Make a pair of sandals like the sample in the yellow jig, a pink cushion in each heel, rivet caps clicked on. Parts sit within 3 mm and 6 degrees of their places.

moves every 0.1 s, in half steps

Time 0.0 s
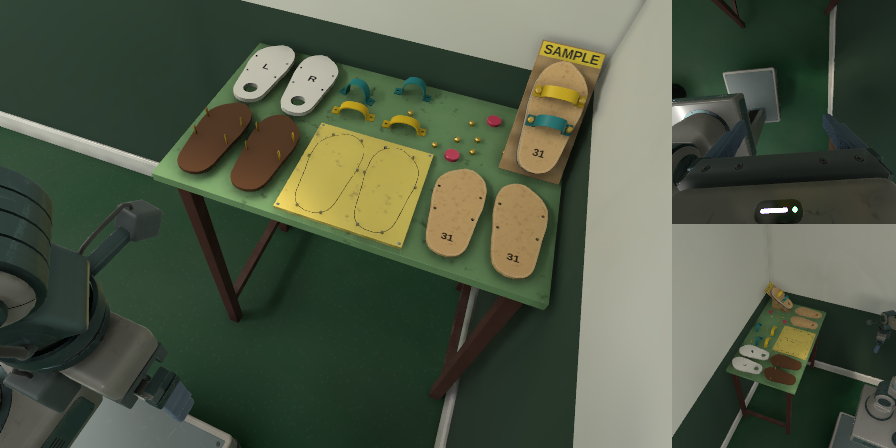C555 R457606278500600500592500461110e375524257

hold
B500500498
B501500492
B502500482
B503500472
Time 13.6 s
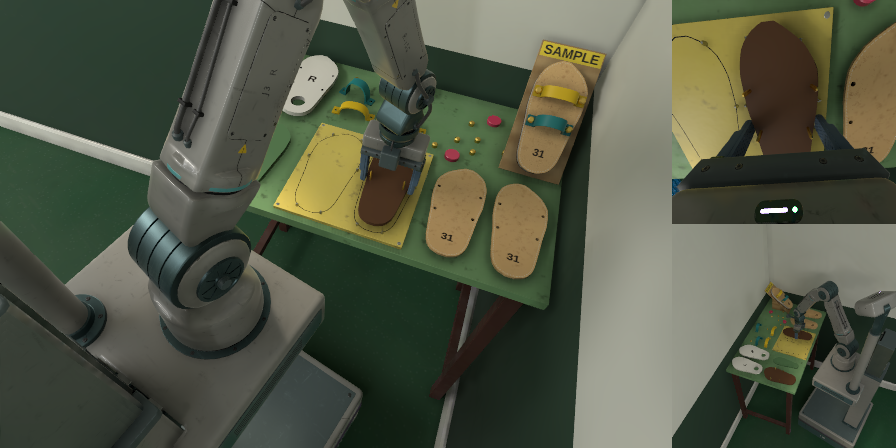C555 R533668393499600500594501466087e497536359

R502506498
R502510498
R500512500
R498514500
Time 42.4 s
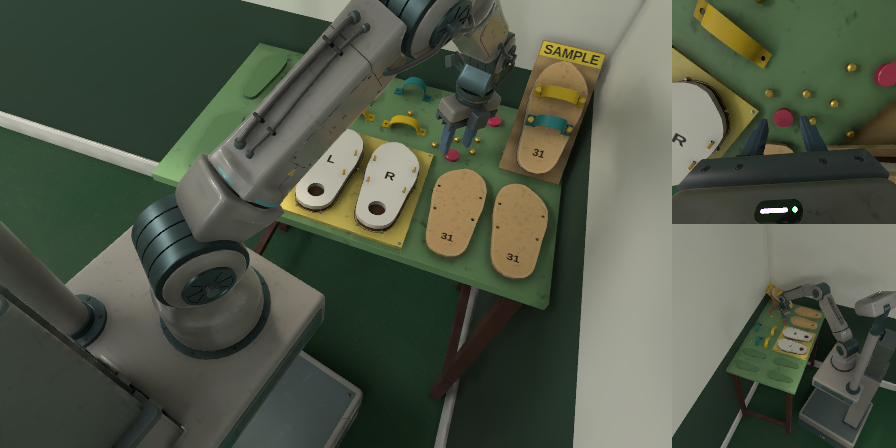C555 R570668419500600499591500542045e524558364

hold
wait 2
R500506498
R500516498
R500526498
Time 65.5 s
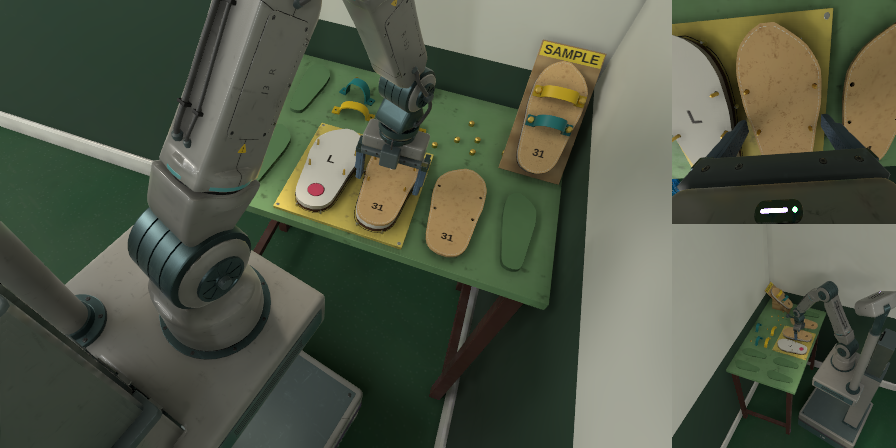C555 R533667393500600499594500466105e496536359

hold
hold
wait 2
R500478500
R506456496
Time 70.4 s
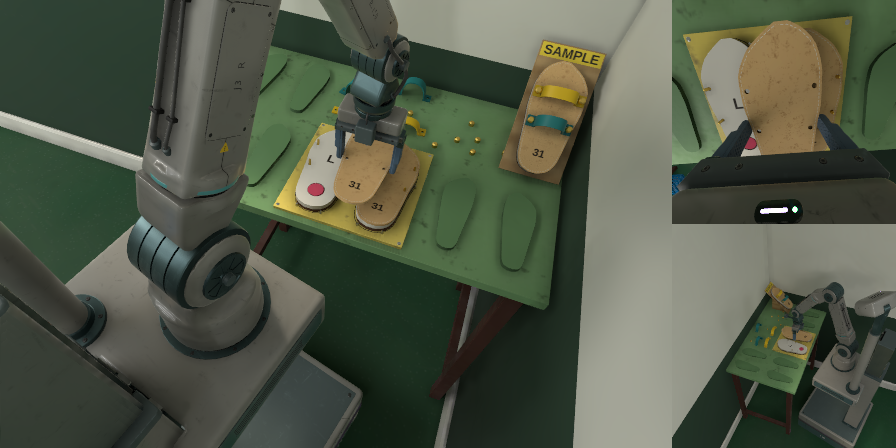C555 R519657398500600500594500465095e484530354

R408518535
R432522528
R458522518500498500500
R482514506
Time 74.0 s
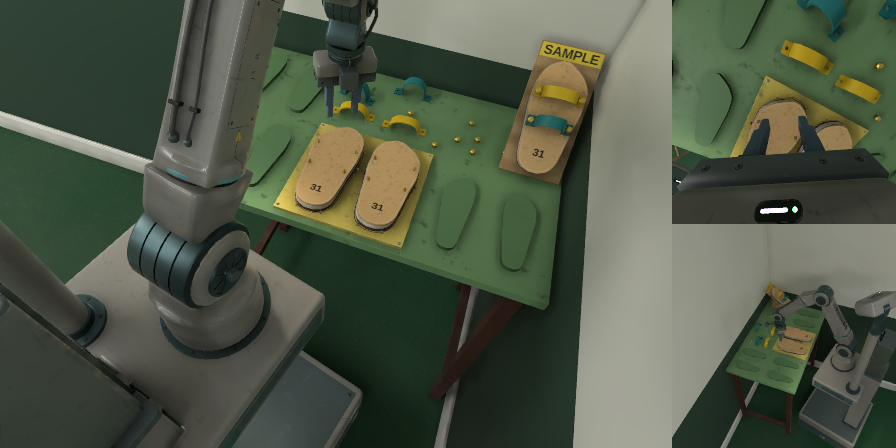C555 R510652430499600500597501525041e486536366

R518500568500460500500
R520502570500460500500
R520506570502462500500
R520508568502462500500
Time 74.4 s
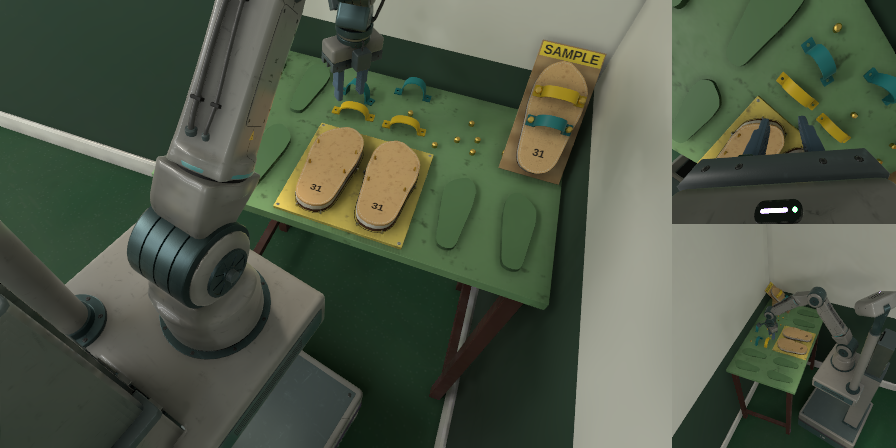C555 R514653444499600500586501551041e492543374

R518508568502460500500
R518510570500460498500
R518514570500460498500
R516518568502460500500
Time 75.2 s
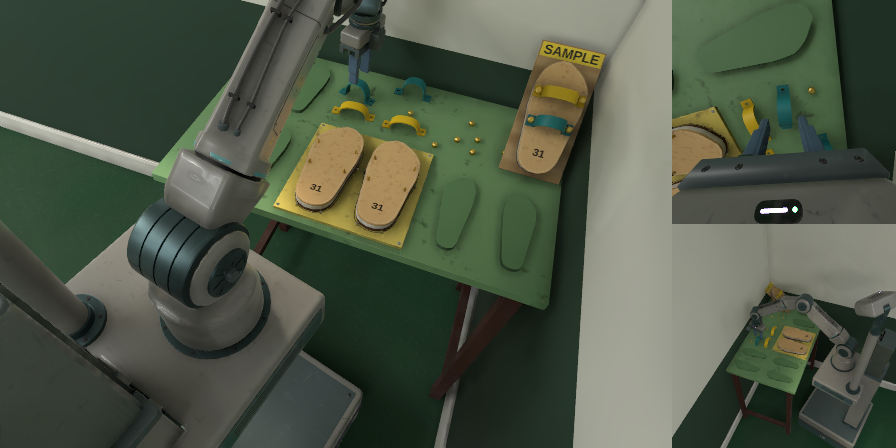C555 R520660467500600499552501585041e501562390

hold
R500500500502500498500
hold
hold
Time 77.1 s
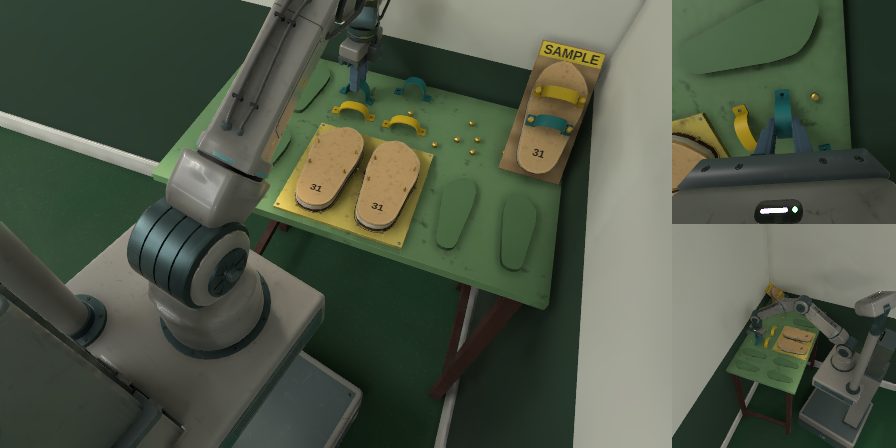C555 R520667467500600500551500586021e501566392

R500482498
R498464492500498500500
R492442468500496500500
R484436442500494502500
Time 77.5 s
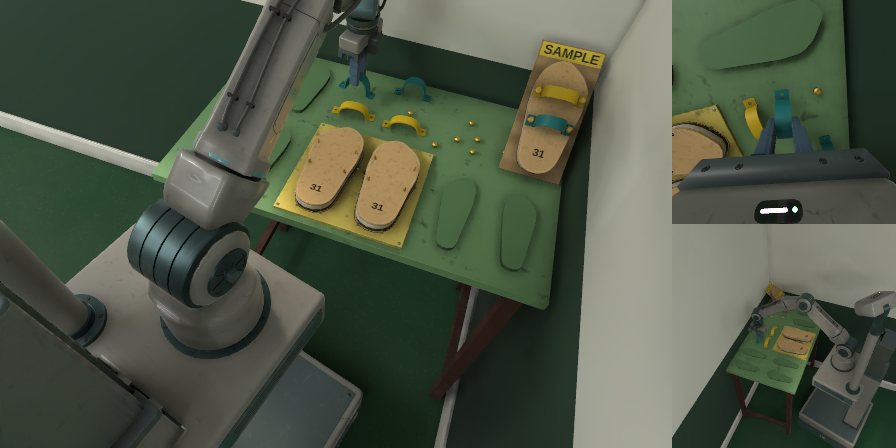C555 R519659463500600500550500587021e500561389

R478444418500492502500
R475460404498492500500
R473476398498492500500
R471482396498492500500
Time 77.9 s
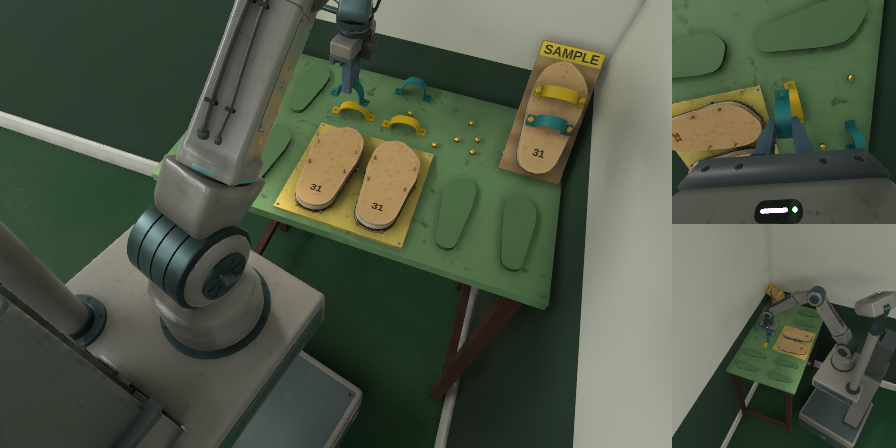C555 R514651444500600500545500589021e497545374

R473490394500492500500
R473494394500492500500
R473500394498492502500
R473504396498492502500
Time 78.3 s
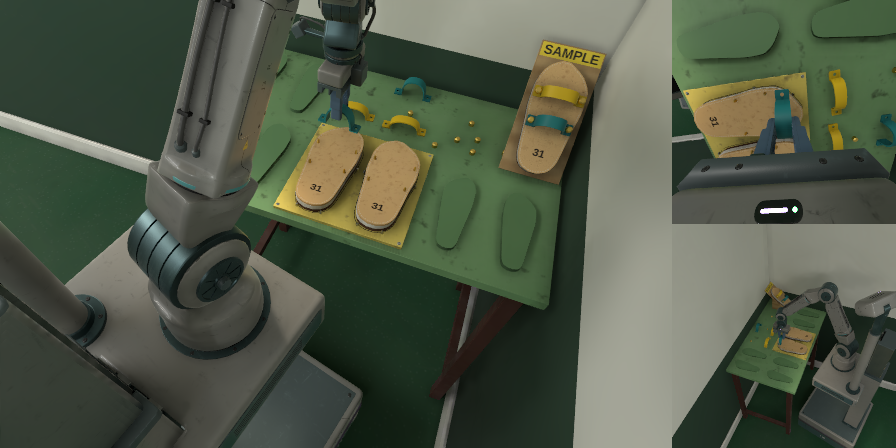C555 R508650422500600500540500592021e491534359

R473510398498492500500
R475512404500494500500
R480518426500494500500
R488520454
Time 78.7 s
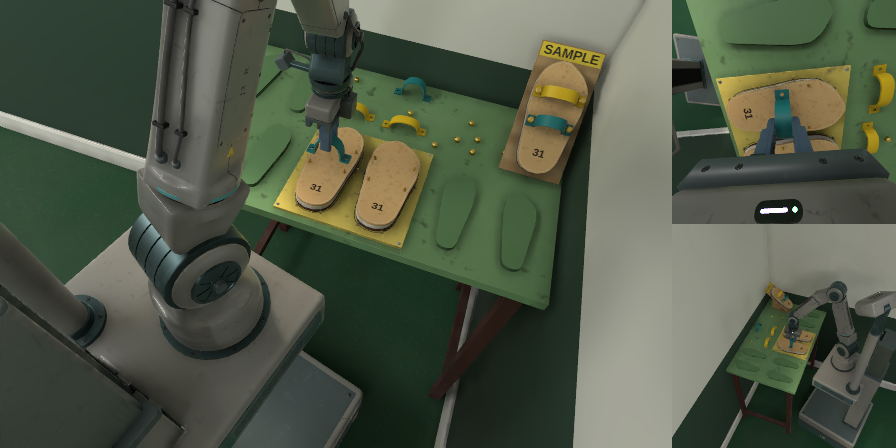C555 R503653405500600501536499593021e486528349

R496514480
hold
R500500500
hold
hold
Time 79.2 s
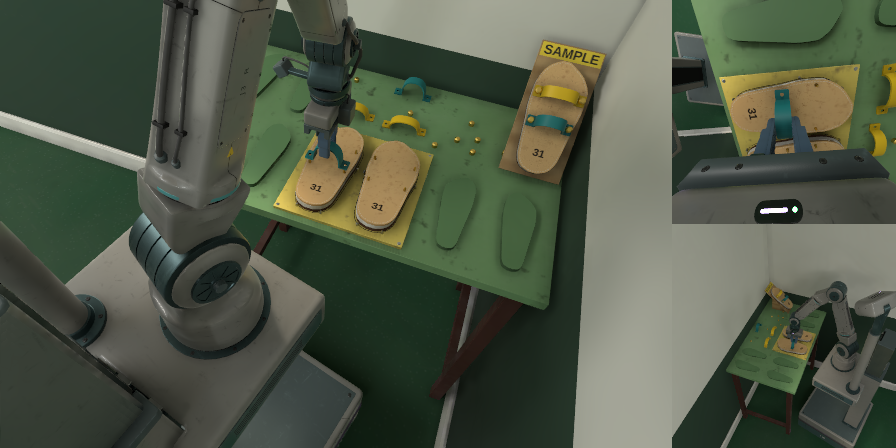C555 R503654403500600500535500594021e486528349

hold
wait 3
R500506500
R498512500
R498514500
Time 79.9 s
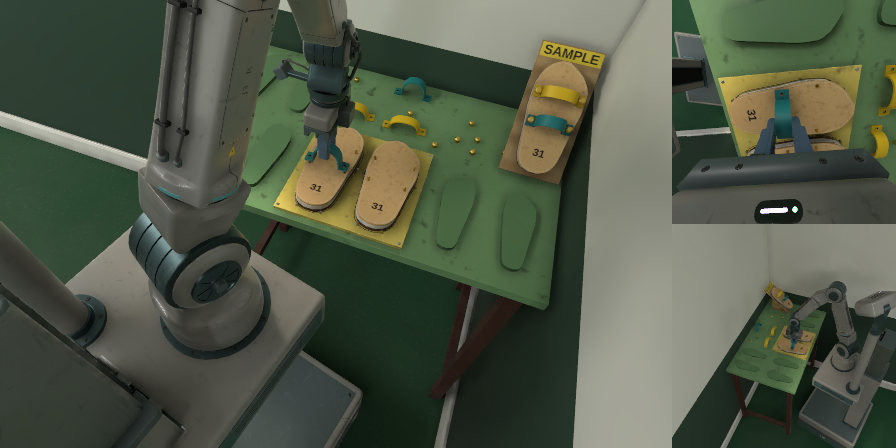C555 R502656403500600500535500594021e486529349

R500514500
R500514500
R500514500
R500508500
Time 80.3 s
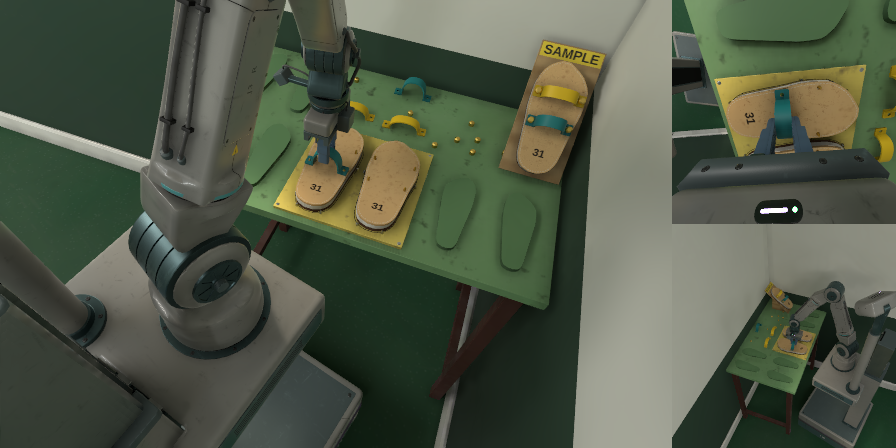C555 R502659403500600500535500594021e488530351

hold
hold
R500500500500500500512
hold
hold
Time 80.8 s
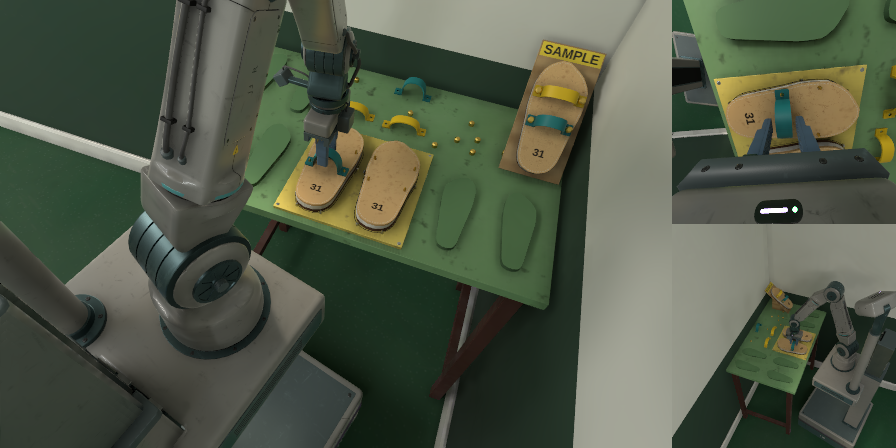C555 R502659403500600500535500594033e488530352

hold
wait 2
R500484500
R502464504500500500507
R508448526500498500500
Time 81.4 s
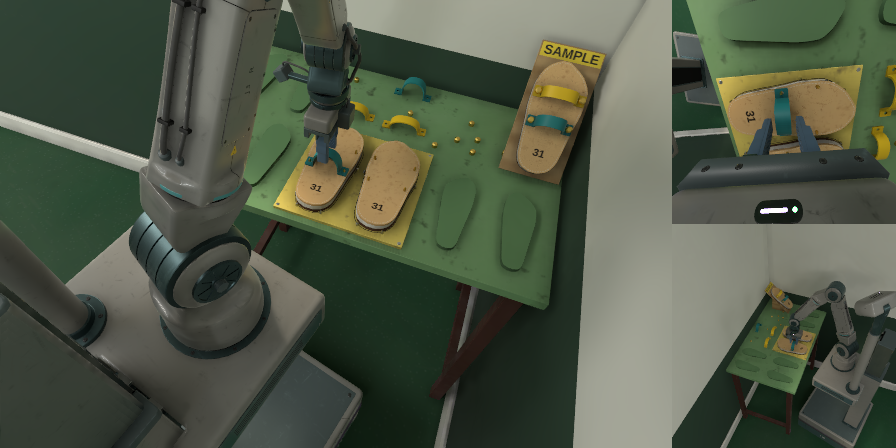C555 R502656403500600500535500594038e486529350

R518446552500496500500
R524466580
R527492594500496500500
R531514600500496500500
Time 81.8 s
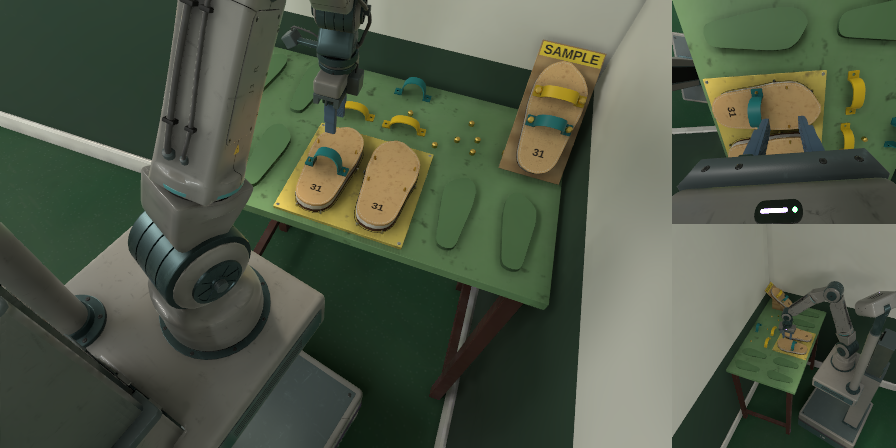C555 R507648418500600500533500595040e489531354

R531524600500496500500
R529530596500496500500
R529536594500496500500e530558576
R527544590502496500500
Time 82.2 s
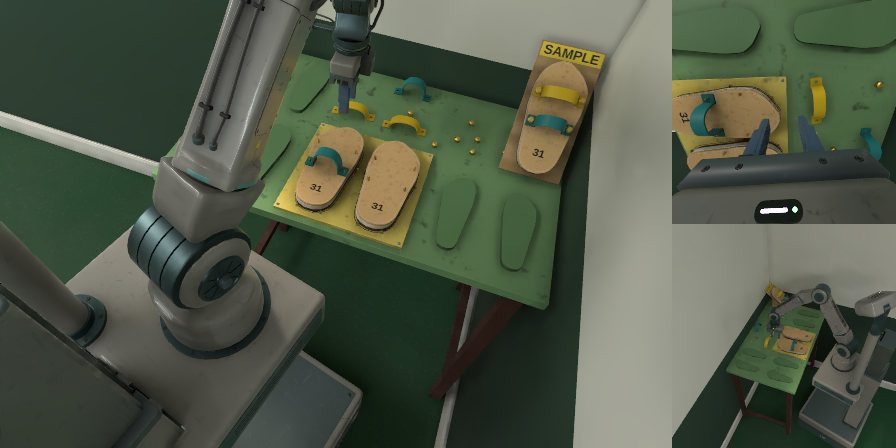C555 R513654438500600499530501595040e498543370

R524548584502496500500
R518542560
R512534536
R506518516502498498500
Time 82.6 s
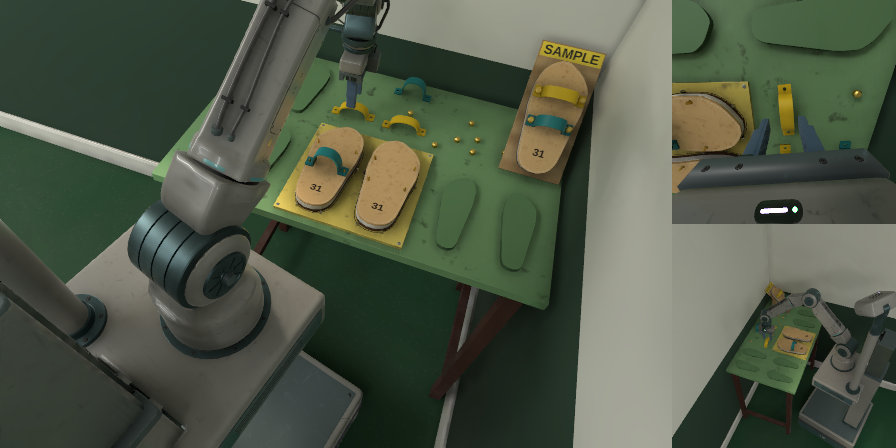C555 R517663451499600499528501596040e502554381

hold
hold
hold
hold
hold
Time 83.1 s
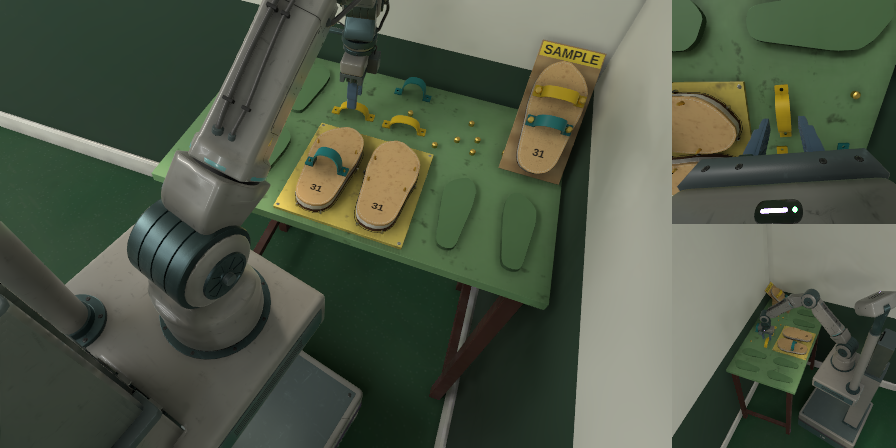C555 R518664451500600500527500596040e502554381

hold
R500510500
R500522500
R498534500
R498536500
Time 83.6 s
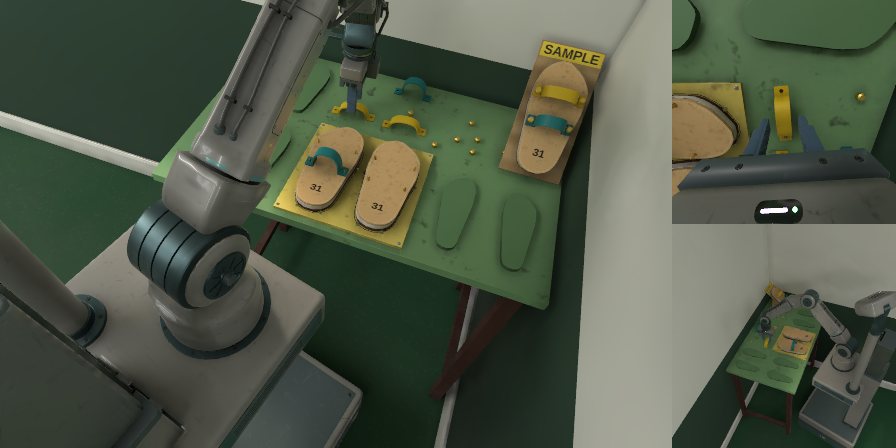C555 R518667451500600500527500596040e502556383

R500524500
hold
hold
R500498500500500500473
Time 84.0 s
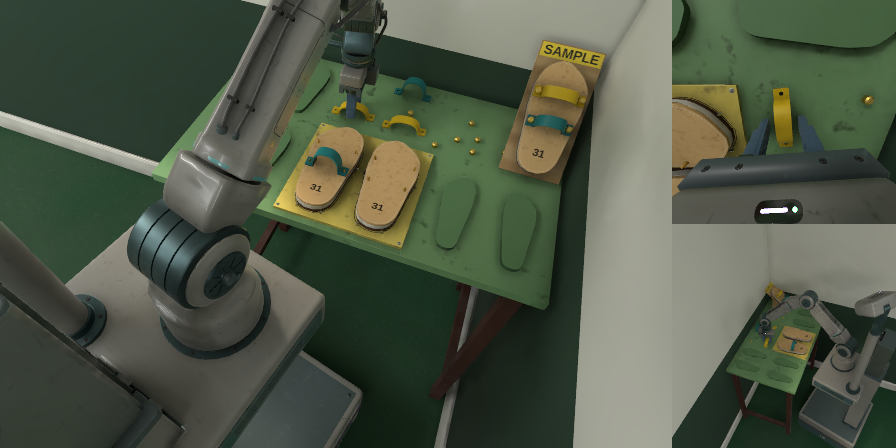C555 R517671451500600500527500596040e503558384

hold
hold
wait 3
R498486494500502500500
R496470486
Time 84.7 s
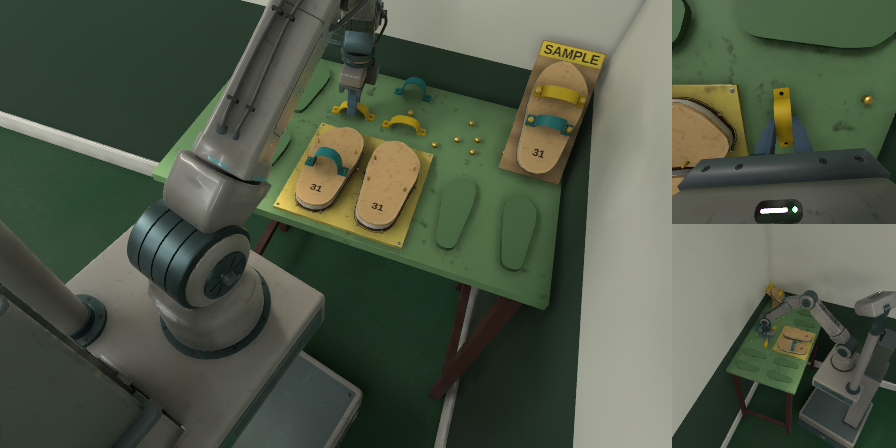C555 R517670451500600500528500596021e503557384

R488458458500504500500
R480454428500504500500
R475458406500506500500
R473464400500506500500
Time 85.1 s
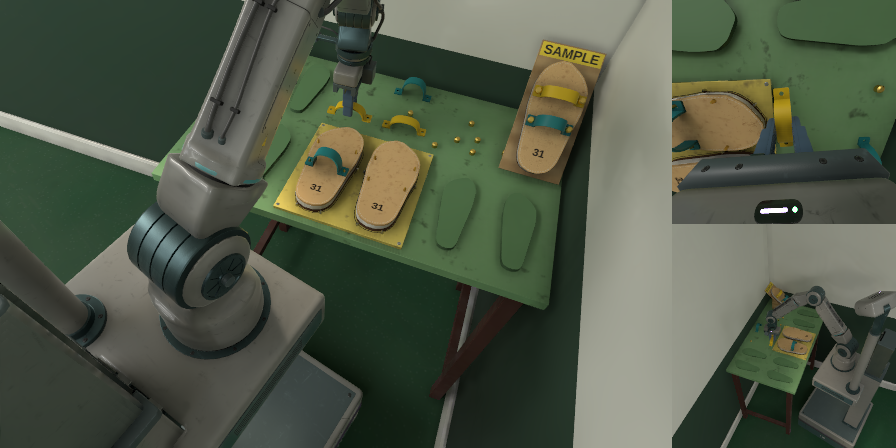C555 R514661438500600501530499595021e499545373

R473472398498506502500
R473480402498506502500
R478496424
R486508452
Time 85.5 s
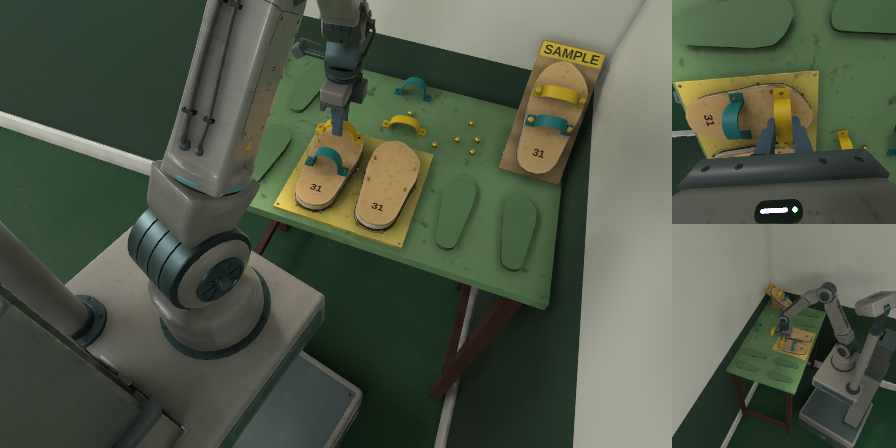C555 R509657421500600500534500594021e493535360

R494510480498502500500
hold
R500500500
hold
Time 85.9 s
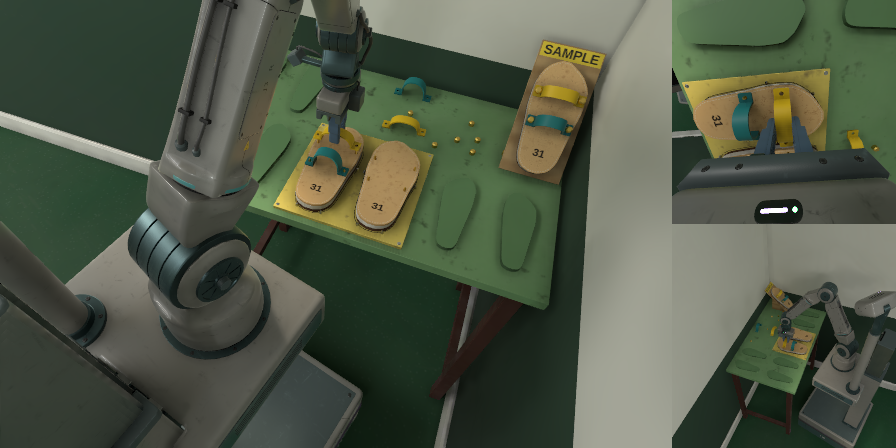C555 R508659417500600500535500594021e492535359

hold
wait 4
R500506500
R500512500502498500500
R500516500
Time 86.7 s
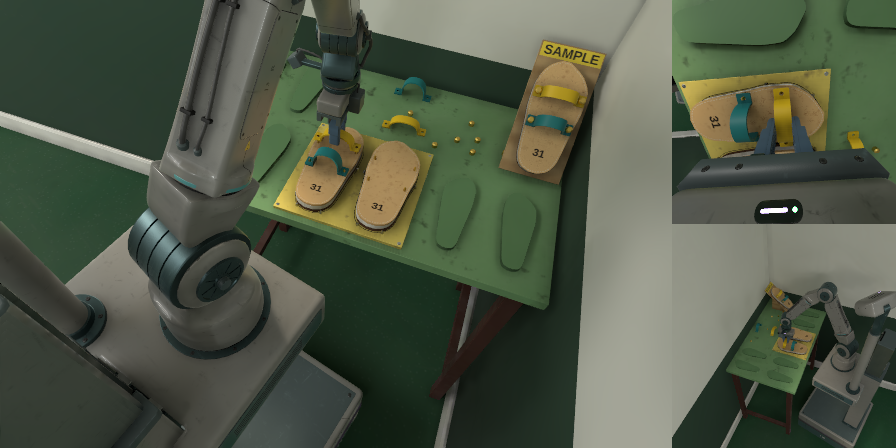C555 R508660417500600500534500594021e493535360

R500514498
R500514500
R500512500
R500508500
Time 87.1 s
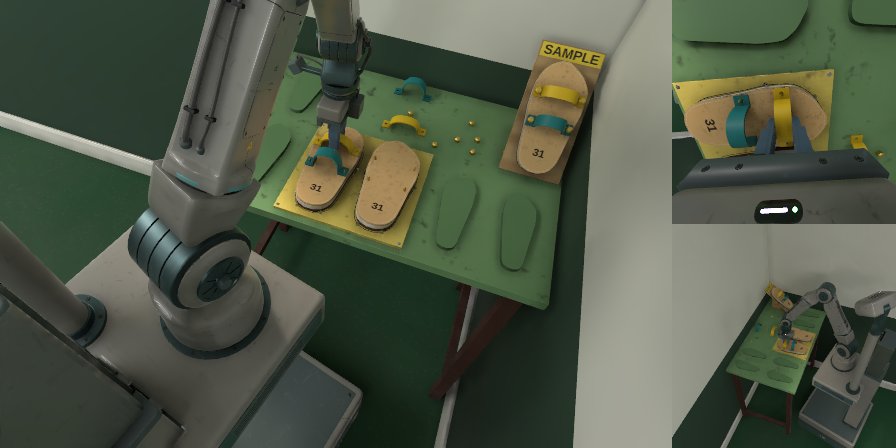C555 R508663417500600500534500594021e494536362

hold
hold
hold
R500500500500500500512
hold
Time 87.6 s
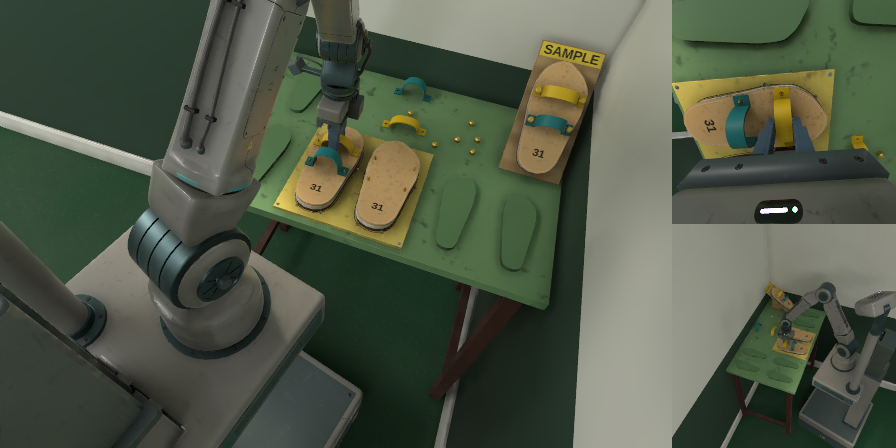C555 R507663417500600500534500594033e494536362

hold
hold
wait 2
R502480500
R504462502500500500507
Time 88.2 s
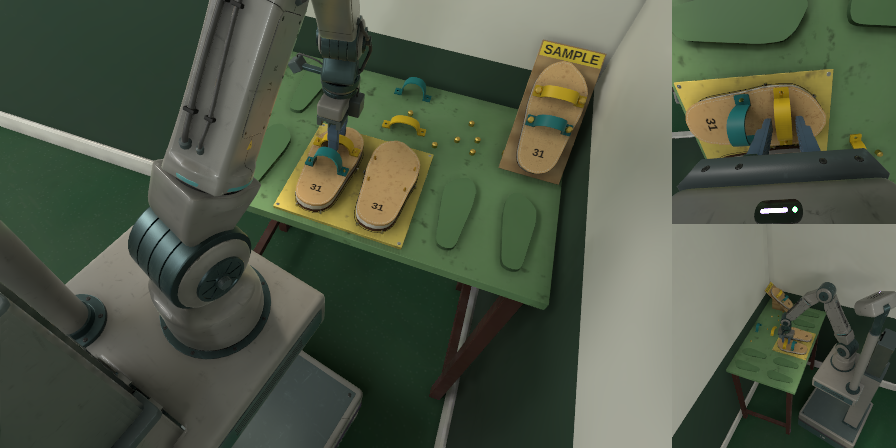C555 R508661417500600500534500594033e494536361

R522458512
R544470528
R572488546500498500500
R588502556500496500500
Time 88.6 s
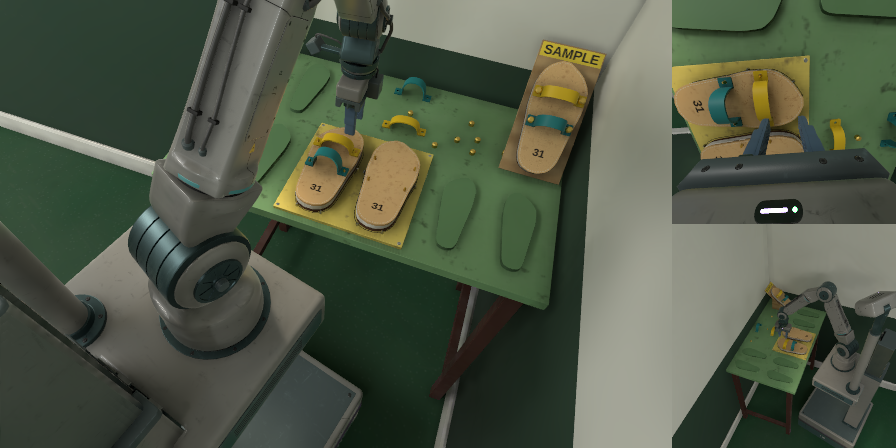C555 R518656423500600500533500594040e496537360

R598512561500496500500
R598516561500496500500
R596522559500496500500
R590526555500496500500
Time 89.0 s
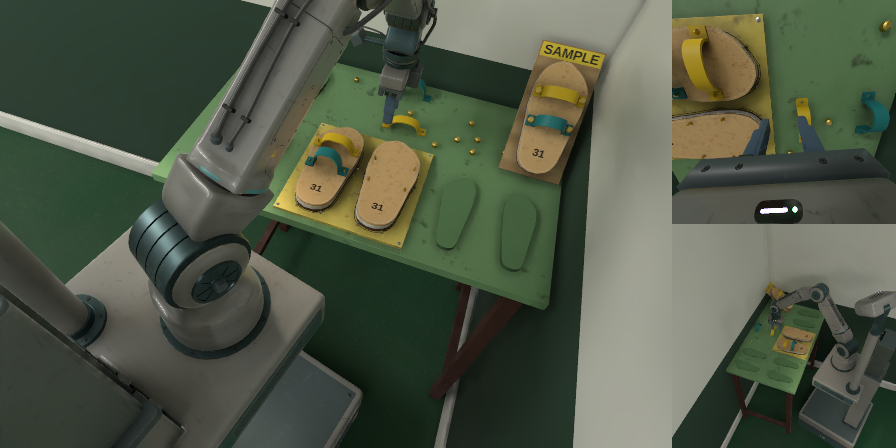C555 R538659435499600500530501595040e508548368

R570530542
R542528526502498498500
R518518512
hold
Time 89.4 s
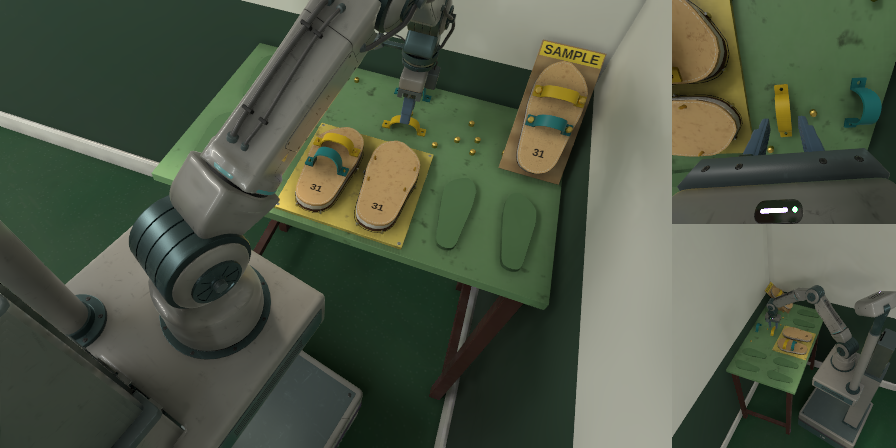C555 R546664440500600500529500596040e515557374

R500500500500500500500
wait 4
R498510500
R498520500500498500500
R498532500
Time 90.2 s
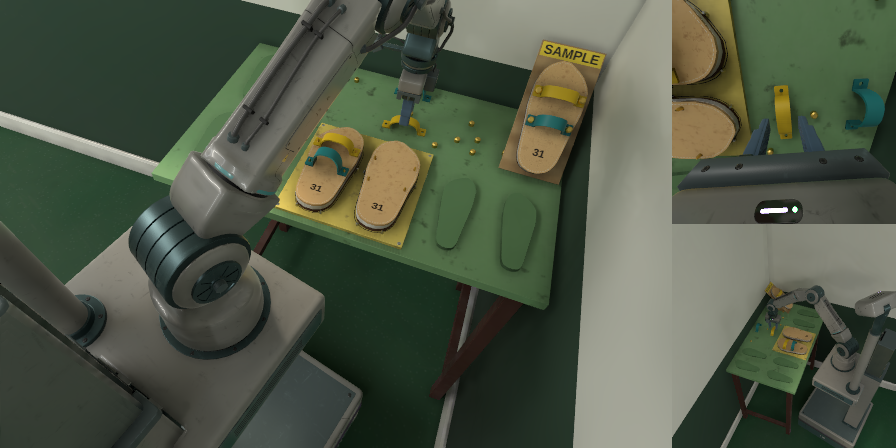C555 R546666440500600500529500596040e515558374

R500534500
R500526500
hold
hold
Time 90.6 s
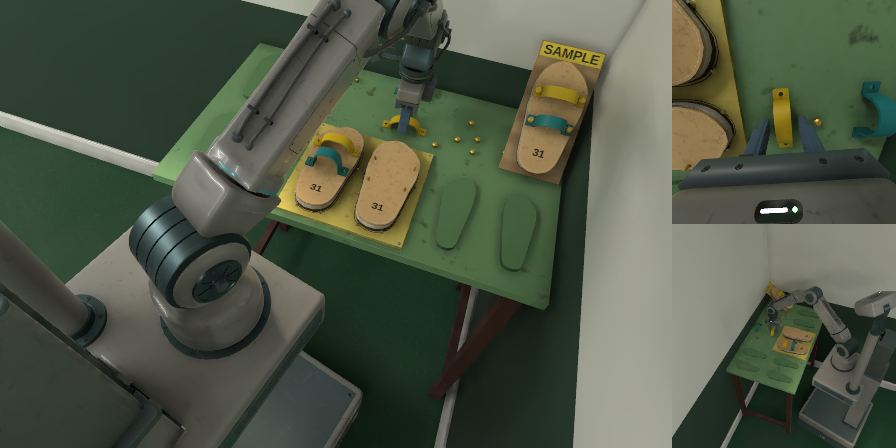C555 R546671440500600500528500596040e516561376

R500498500500500500473
hold
hold
hold
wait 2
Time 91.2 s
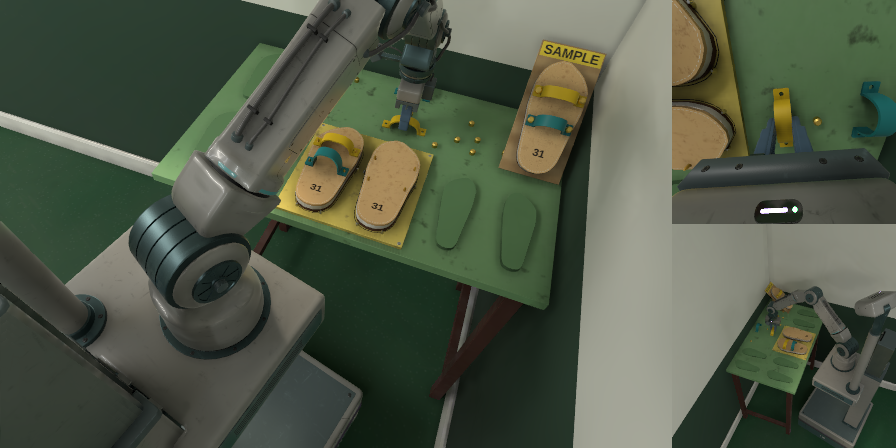C555 R546671440500600500528500596021e516560376

R498484494500500500490
R496470486500502500500
R488458458
R482456428500504500500
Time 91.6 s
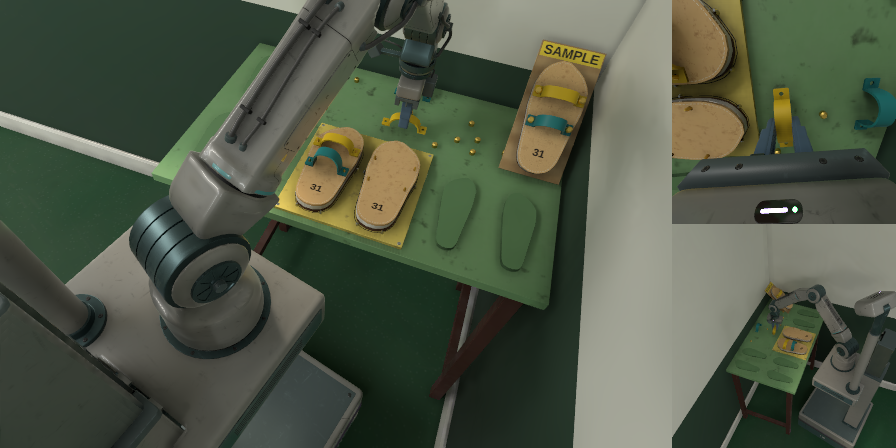C555 R544665435500600500529500596021e515556372

R477456406500506500500
R475462400500506500500
R475472400498506500500
R475482404
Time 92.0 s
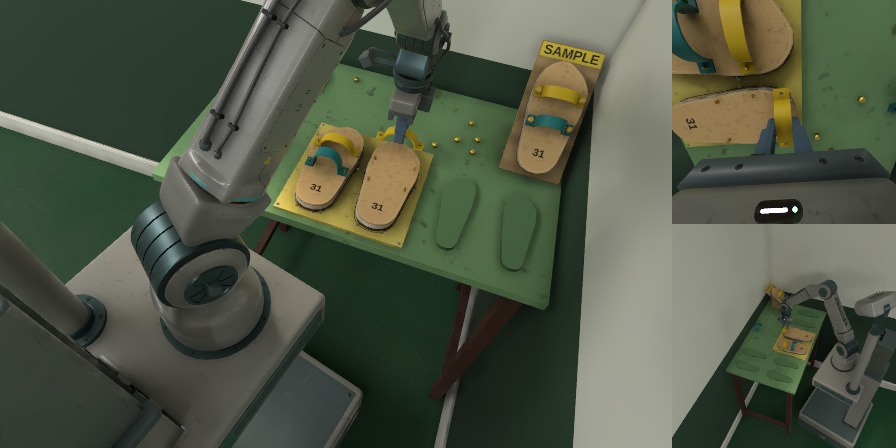C555 R539658414500600500534500594021e508542358

R480496426498504500500
R488508452
R496510478500502502500
hold
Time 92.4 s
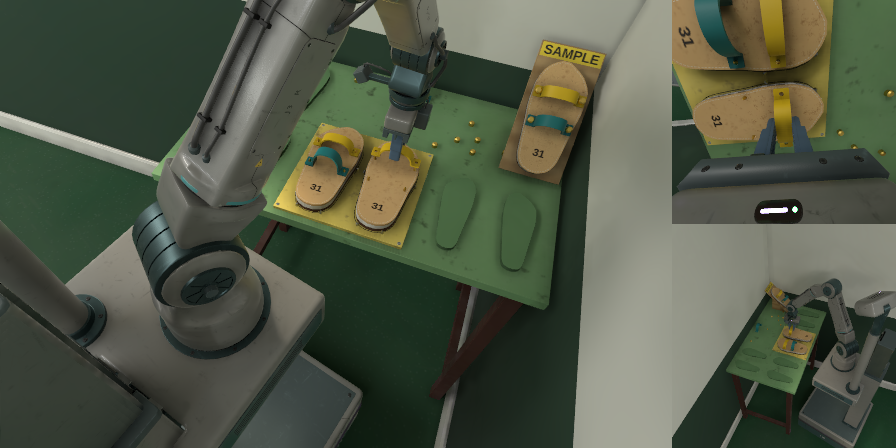C555 R537659406500600500535500594021e505537352

R500500500
hold
hold
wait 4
R500504498
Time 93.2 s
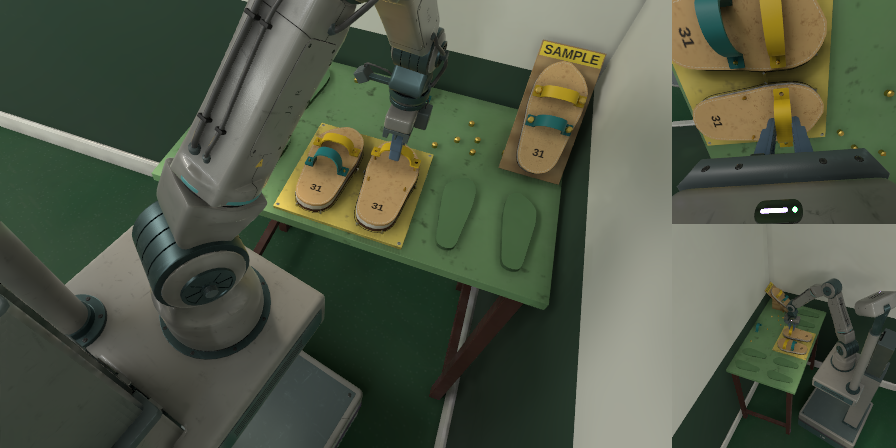C555 R537659406500600500535500594021e505538352

R500510498
R500514498
R500514500
R500514500
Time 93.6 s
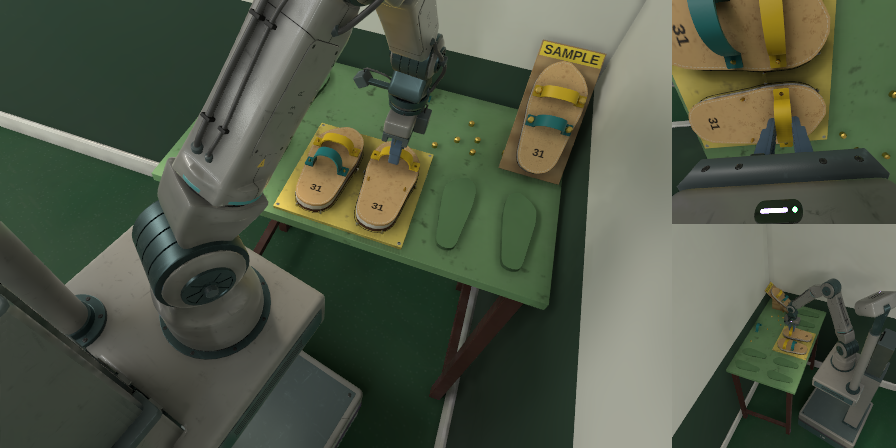C555 R537661406500600500535500594021e506539353

R500514500
hold
R500504500
R500500500
hold
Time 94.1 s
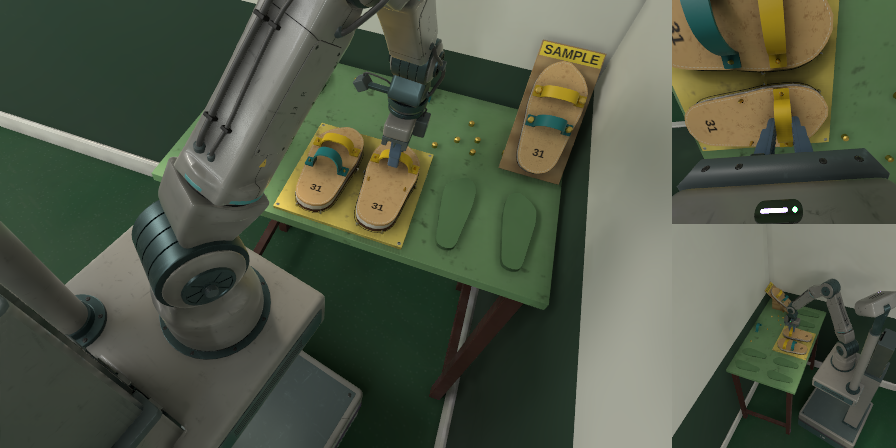C555 R537663405500600500535500594021e507539354

R500498500500500498512
hold
R500500500
hold
hold
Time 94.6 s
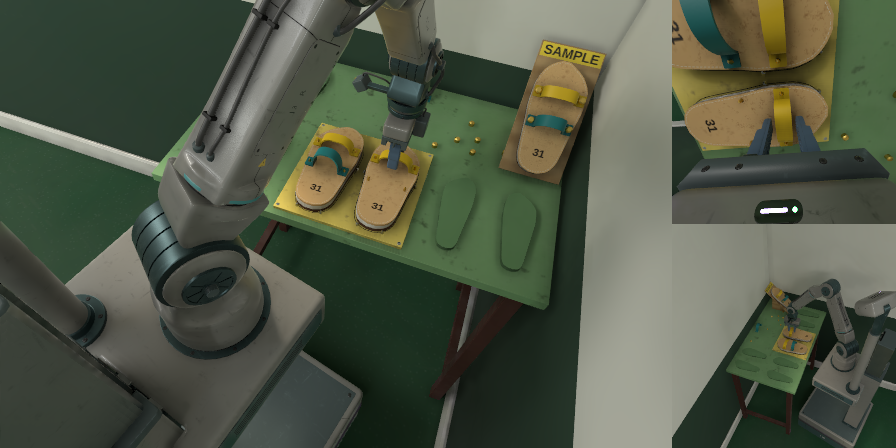C555 R537663405501600500535500594033e507539354

hold
R500482500
R502464506502500500507
R508446530504498500500
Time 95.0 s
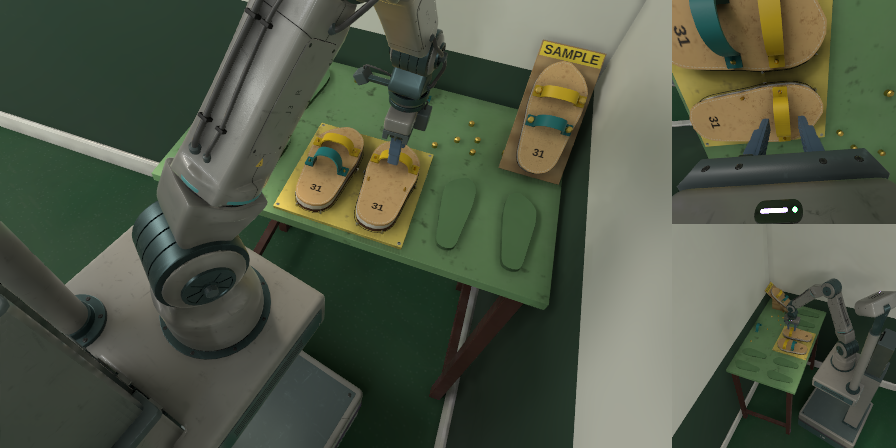C555 R537658406501600501535499594040e505538352

R514442556504498500500
R522454582504500498500
R525474596504500498500
R527490604504500498500
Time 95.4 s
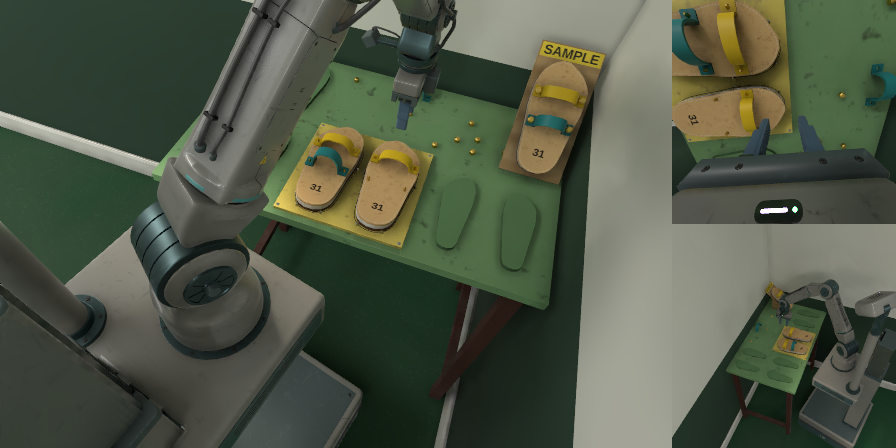C555 R542650424502600504534496594040e506540356

R527500606506500498500
R527508606506498498500
R527514604506498498500
R527518604506500498500
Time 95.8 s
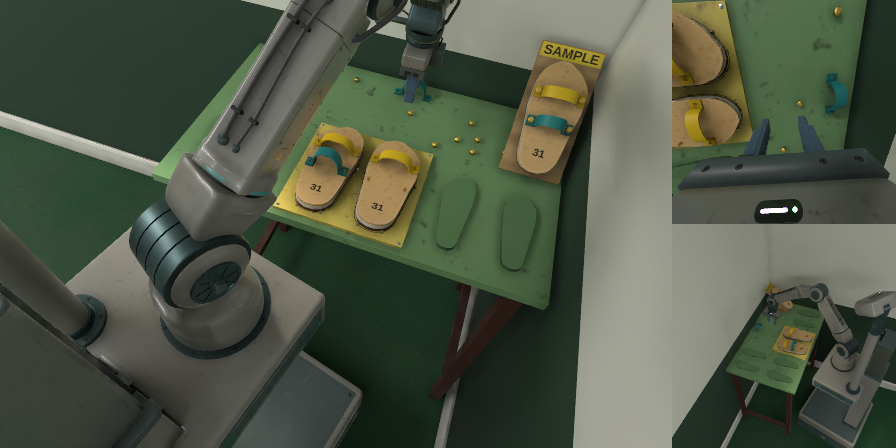C555 R548652445502600507534492594040e512551369

R525520604506500498500
R525526602506500498500
R523530594506500498500
R518530570
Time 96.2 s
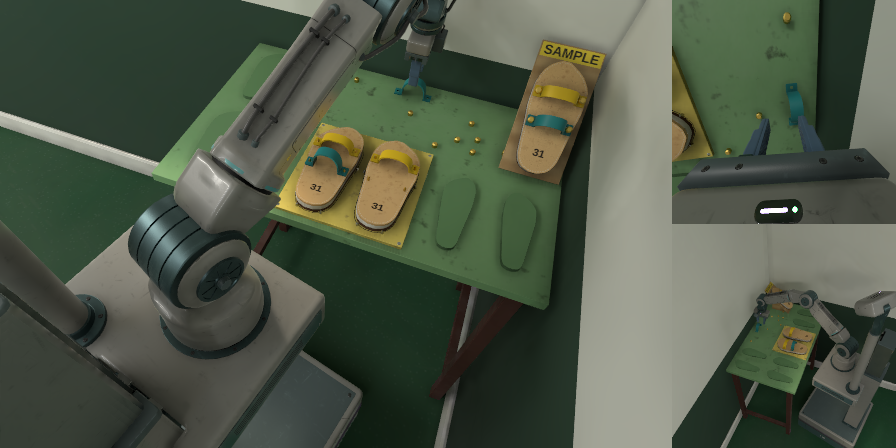C555 R552656463503599510534489594040e515567383

R512526542
R506516518502498498500
R504506506
hold
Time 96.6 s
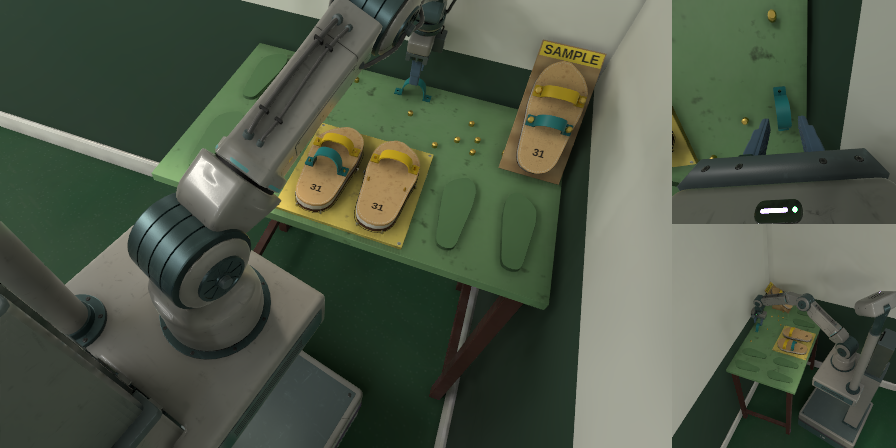C555 R554660469504599511533488594040e516574387

hold
hold
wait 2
R500510502
R500520504
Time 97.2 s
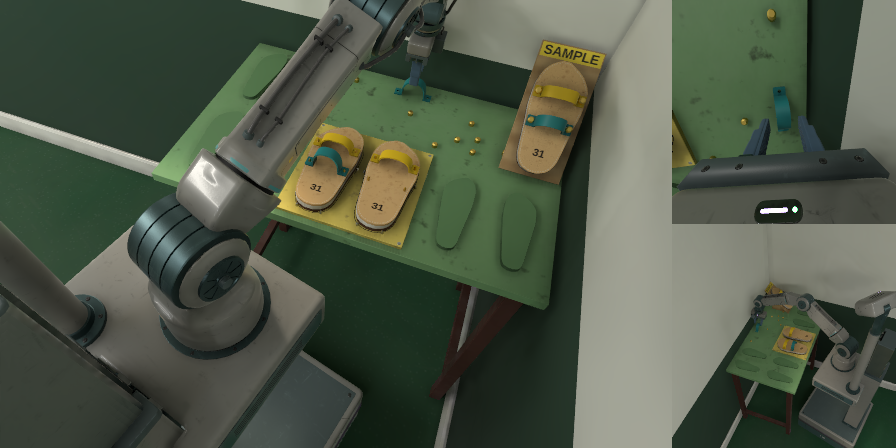C555 R554661469504599511533488594040e516574387

R500534504
R502536504
R502524502
R500508502
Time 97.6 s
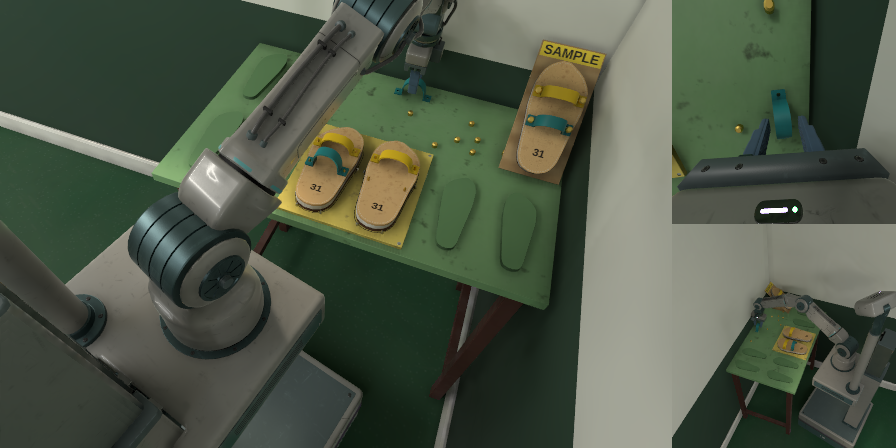C555 R554667470504599511533488594040e516577389

hold
R500500500500500500473
hold
hold
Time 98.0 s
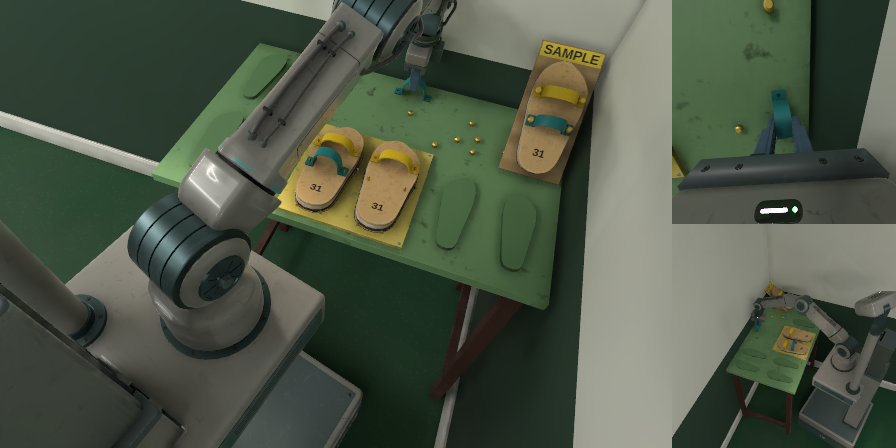C555 R554667470504599511533488594021e516578389

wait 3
R498484494
R494466482
R486452454
R478452424
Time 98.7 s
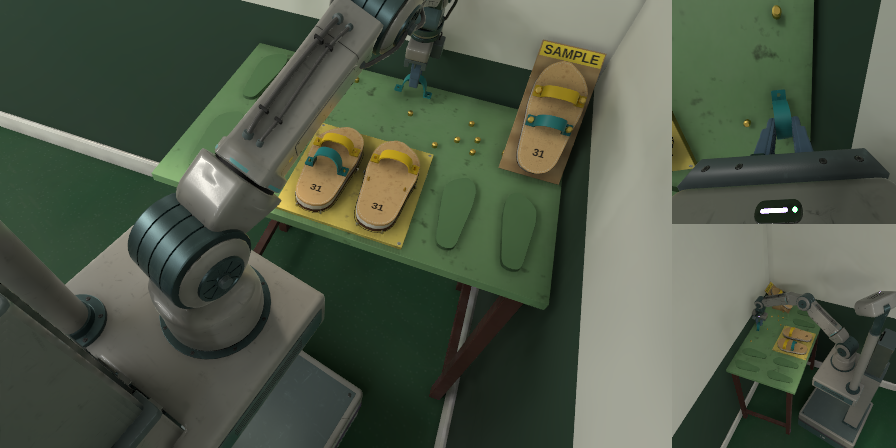C555 R553661466504599512533488594021e516571385

R475458404500502500500
R473466398
R473474396
R471476396
